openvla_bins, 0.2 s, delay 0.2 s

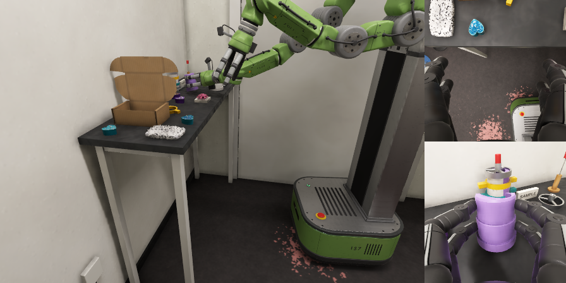R -102 -303 1224, -78 -6 62, 60 -36 72, 48, tips 18 -31 146, 18 33 146, -18 36 146, -18 -34 146. L 47 -221 845, -40 83 39, 24 -32 92, 126, tips 18 74 147, 18 -74 147, -18 -74 147, -18 74 147. Base. Camera 1115, -3 -90 -43

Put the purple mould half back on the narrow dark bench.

129 127 129 128 128 128 68 128 128 128 128 128 128 128 128 128 128 128 128 128 127 128 128 128 128 255 128 128 128 128 128 128 128 128 128 128 128 128 128 128 128
